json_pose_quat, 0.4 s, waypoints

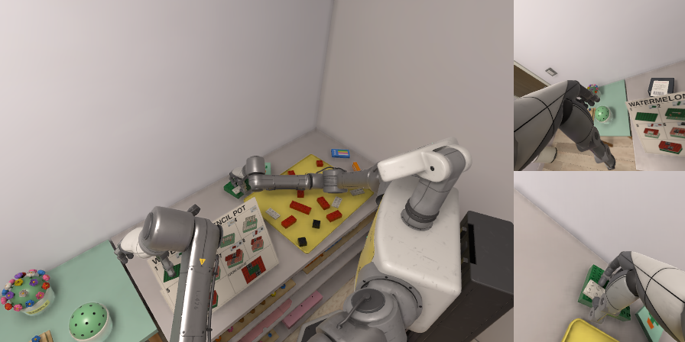R 714 -336 844, 0 0 -100, 92 -39 0, 14, tips 16 30 122, 18 71 124, 7 49 68, -11 46 60. L 606 297 1238, 0 0 -100, -100 0 0, 104, tips 9 10 133, 25 -112 135, 6 -113 135, -11 -113 131. Base. Camera 198 563 1913, 31 -67 -68, -91 -41 -1
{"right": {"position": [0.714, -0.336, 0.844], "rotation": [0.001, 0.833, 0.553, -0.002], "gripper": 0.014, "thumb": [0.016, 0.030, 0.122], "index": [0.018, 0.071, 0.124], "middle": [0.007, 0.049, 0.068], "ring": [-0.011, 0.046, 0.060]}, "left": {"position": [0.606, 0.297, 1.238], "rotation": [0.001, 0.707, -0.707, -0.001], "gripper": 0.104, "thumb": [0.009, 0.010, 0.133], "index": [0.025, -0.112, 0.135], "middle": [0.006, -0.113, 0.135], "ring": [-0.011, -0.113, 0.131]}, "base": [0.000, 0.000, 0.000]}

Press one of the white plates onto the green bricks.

{"right": {"position": [0.712, -0.343, 0.843], "rotation": [0.000, 0.794, 0.608, 0.001], "gripper": 0.000, "thumb": [0.017, 0.041, 0.119], "index": [0.020, 0.061, 0.119], "middle": [0.007, 0.048, 0.069], "ring": [-0.011, 0.045, 0.060]}, "left": {"position": [0.607, 0.296, 1.238], "rotation": [0.001, 0.707, -0.707, 0.000]}, "base": [0.000, 0.000, 0.001]}
